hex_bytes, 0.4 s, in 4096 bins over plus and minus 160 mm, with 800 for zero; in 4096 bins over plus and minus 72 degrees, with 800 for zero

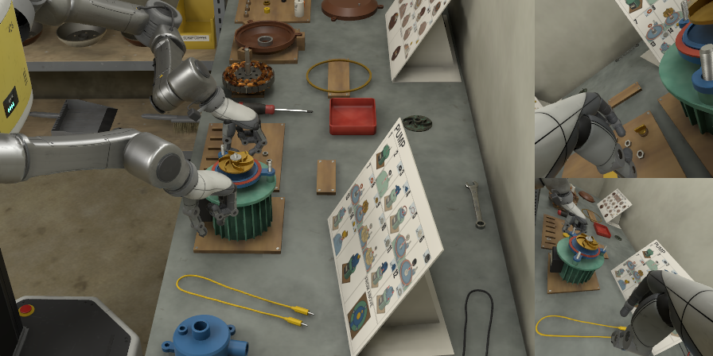R -145 1020 1254, 0 100 0, 76 0 65, 13, tips 15 30 134, 16 71 135, 7 47 81, -11 43 72. L -104 1182 1710, 0 100 0, -100 0 -5, 9, tips 17 -32 122, 18 -69 124, 7 -47 80, -11 -43 72. Base. Camera 1246, -2 59 81, 100 4 0

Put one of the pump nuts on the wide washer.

800800800800800800E028008008008008008008008008008008008007D47FE8A37FC7FA7D2E8F800800800800800800800800800800800800800800800
